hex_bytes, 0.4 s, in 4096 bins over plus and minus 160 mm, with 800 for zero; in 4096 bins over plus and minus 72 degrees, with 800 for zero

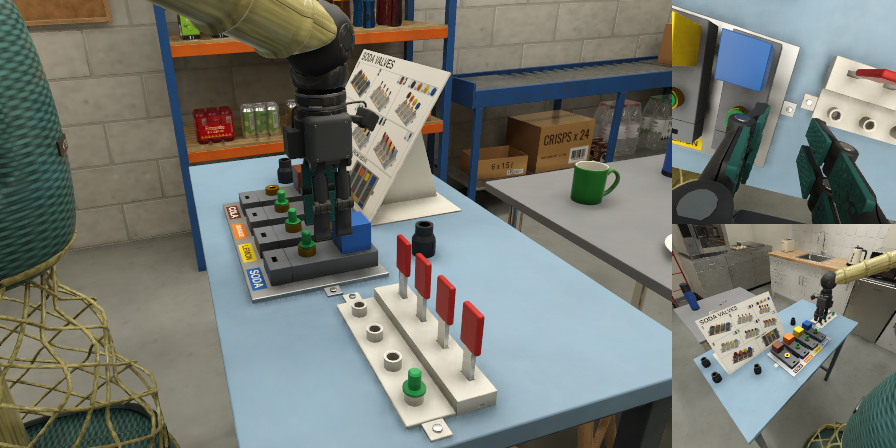R -22 287 642, 1 100 0, 30 0 -95, 40. Base. Camera 405, -1 42 91, 100 4 0

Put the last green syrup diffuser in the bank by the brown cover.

857CBF849800800800A56800800800
